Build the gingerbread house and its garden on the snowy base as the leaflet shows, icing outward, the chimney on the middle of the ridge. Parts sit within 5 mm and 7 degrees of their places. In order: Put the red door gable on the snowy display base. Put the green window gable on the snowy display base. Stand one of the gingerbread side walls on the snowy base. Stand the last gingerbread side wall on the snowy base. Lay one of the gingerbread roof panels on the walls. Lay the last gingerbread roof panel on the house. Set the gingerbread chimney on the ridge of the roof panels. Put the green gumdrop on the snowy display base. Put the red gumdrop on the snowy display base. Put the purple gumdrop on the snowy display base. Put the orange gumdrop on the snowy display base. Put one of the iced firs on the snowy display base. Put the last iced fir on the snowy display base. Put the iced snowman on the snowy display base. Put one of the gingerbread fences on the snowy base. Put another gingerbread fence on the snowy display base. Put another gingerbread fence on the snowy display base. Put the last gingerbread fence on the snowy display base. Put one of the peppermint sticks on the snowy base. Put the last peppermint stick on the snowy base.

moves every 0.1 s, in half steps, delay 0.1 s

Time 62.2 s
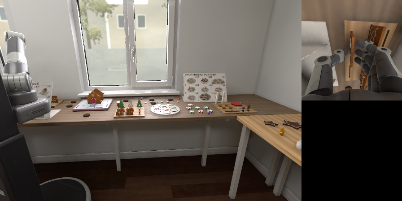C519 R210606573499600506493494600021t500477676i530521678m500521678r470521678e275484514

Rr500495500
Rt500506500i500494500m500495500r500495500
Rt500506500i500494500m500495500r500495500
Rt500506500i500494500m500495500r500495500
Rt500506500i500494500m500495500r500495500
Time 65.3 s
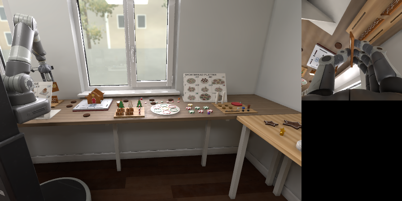C519 R275571583510599505431503573001t500487676i530511678m500511678r470512678e311461500

R603482514496476493500
R603482516496476493500
R603486516496478495500
R603488516496478495500
R605488516496476493500
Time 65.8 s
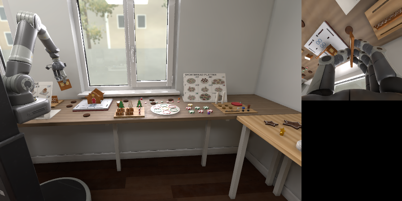C519 R304567587514599504417509555001t500487676i530511678m500511678r470512678e320459497

R603488516496476493500
R603492514496476495500
R605496514494476495500
R605500514494474494500
R605504516494474494500
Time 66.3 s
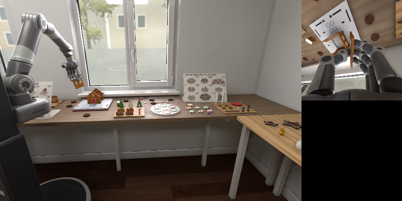C519 R330564591517598503408515536001t500487676i530511678m500511678r470512678e327460498

R603510514494472494500
R602518512494470494500
R596528512494470494500
R586538507494470494500
R566542505494474494500
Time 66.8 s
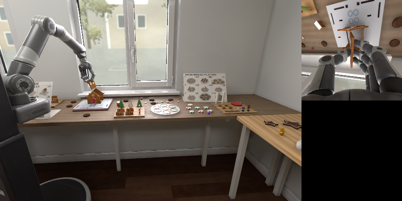C519 R359569595521598502403521508001t500487676i530511678m500511678r470512678e337465502

R545544503496482495500
R521536502499490496500t500518491m500491496r500489495
R506522500
R500508500
hold
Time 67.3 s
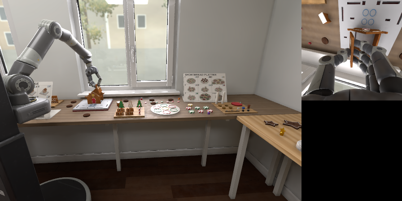C519 R370579596525597502403525492001t500487676i530511678m500511678r470511678e342470506

hold
R500502500501500502500
R498506501
R499510503501502502500
R498514501
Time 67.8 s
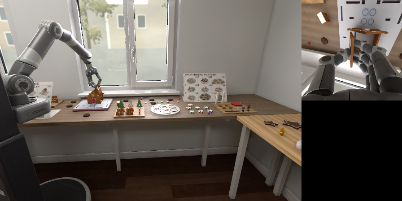C519 R370580596524597502403524493001t500487676i530511678m500511678r470511678e342470507

R500516500501502502500
R500520500
R500528500
R500534500
R500538500
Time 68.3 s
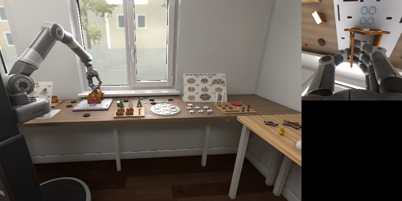C519 R370586596523597502403523494001t500487676i530511678m500511678r470511678e343472508

R500542500
R499544498
R500542500
R500534500
R500522500
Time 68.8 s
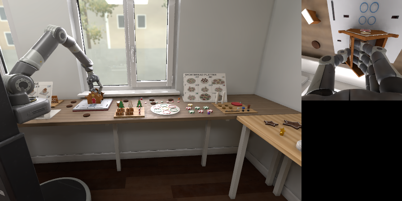C519 R370599597523597502403523494001t500487676i530511678m500511678r470511678e345477513

R499512498
hold
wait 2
R500500500
R500506500498498501500
R501508502
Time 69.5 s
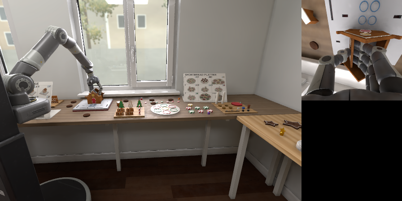C519 R370600596523597502403523494001t500487676i530511678m500511678r470511678e345477514

R501508502
R498506501
R497502499
R497500499
hold
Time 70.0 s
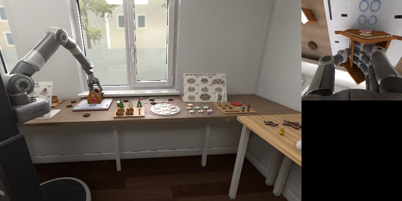C519 R369602597523597501403523493001t500487676i530511678m500511677r470511678e345478515

R498500501
R498502501
R502502499499500503500
R506500500500500506500
R511500501500500513500
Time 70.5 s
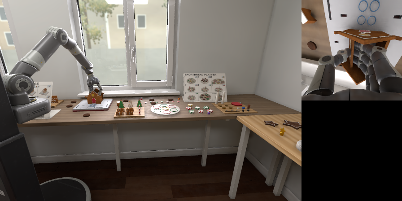C519 R369602596521598501403521493001t500487676i530511678m500511677r470511678e347479515

R513500502499500517500
R515500502499500517500
R515502502499500517500
R513504502499500517500
R513506502497500518500
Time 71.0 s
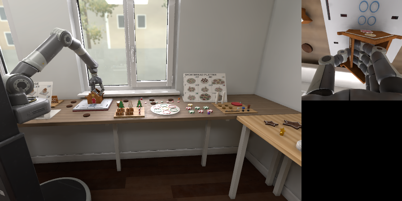C519 R372602597508600500401508493001t500487675i530511678m500511677r470511678e354481513

R513506502499500517500
R513510502499500517500
R511506501500500513500
R506506500500500508500
R503506501
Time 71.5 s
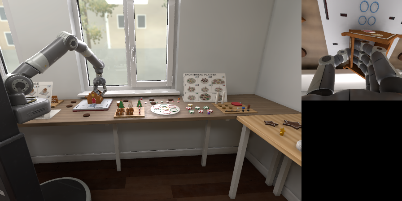C519 R375604597493600499401493493000t500487675i530511678m500511677r470511677e363487513

hold
R500500500t500517492i500488495m500490496r500491496
hold
Ri500489496m500491496r500491497
Rt500508497i500495498m500496498r500496499
Rt500499500i500501500m500501500r500499500
